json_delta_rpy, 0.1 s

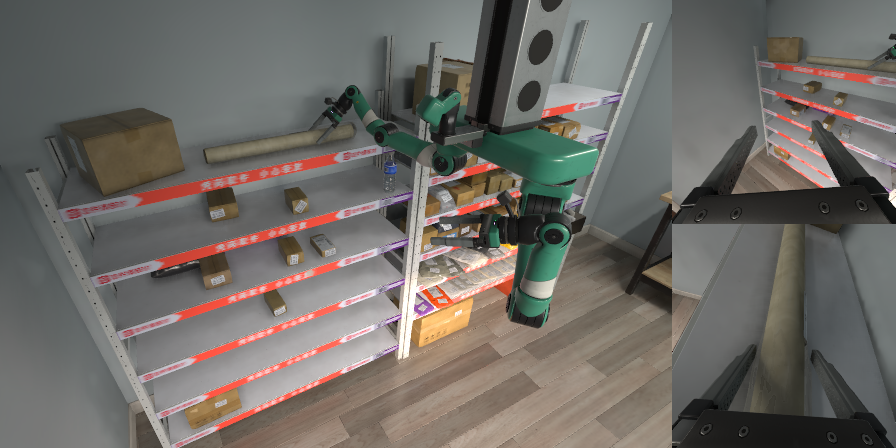R 327 -715 1629, 70 -17 -70, 4 -96 28, 80. L 354 203 1662, 60 -75 -26, -76 -64 9, 80. Base. Camera 896 810 2165, -34 -78 -52, -91 41 -3

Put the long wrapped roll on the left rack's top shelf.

{"right": {"position": {"x": -10.0, "y": 6.0, "z": 12.7}, "rotation": {"roll": -2.3, "pitch": -2.6, "yaw": 1.3}}}
